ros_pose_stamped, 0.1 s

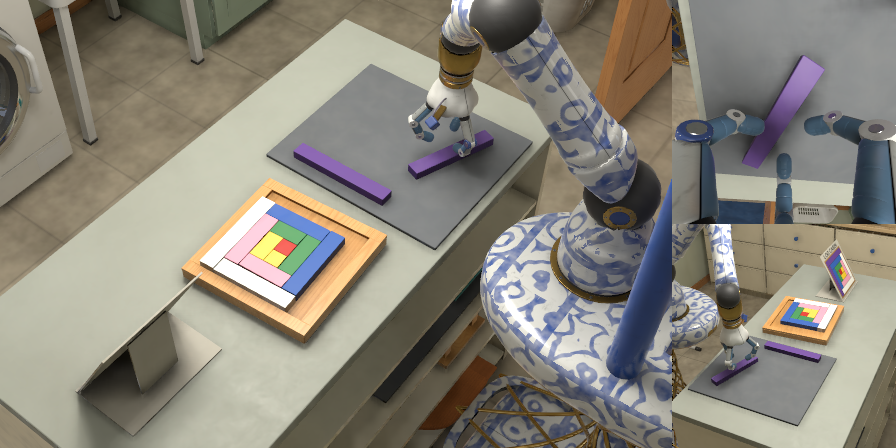R 435 -119 52, 2 1 -100, 94 -35 2, 48, tips 0 -32 133, 28 16 132, -27 16 132. Base. Camera -224 1037 1315, 41 -51 -75, -79 -62 -1
pose: {position: {x: 0.4353, y: -0.1188, z: 0.0519}, orientation: {x: 0.822, y: 0.569, z: 0.013, w: 0.000}}
gripper: {position: 0.0478}
thumb: {thumb_x: 0.0000, thumb_y: -0.0317, thumb_z: 0.1327}
index: {index_x: 0.0280, index_y: 0.0161, index_z: 0.1323}
middle: {middle_x: -0.0274, middle_y: 0.0160, middle_z: 0.1324}
base: {forward: 0.0000, left: 0.0000, turn_left: 0.000}

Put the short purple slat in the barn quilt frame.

pose: {position: {x: 0.4327, y: -0.1258, z: 0.0452}, orientation: {x: 0.822, y: 0.569, z: 0.011, w: 0.002}}
gripper: {position: 0.0477}
thumb: {thumb_x: 0.0000, thumb_y: -0.0310, thumb_z: 0.1327}
index: {index_x: 0.0281, index_y: 0.0161, index_z: 0.1323}
middle: {middle_x: -0.0273, middle_y: 0.0159, middle_z: 0.1324}
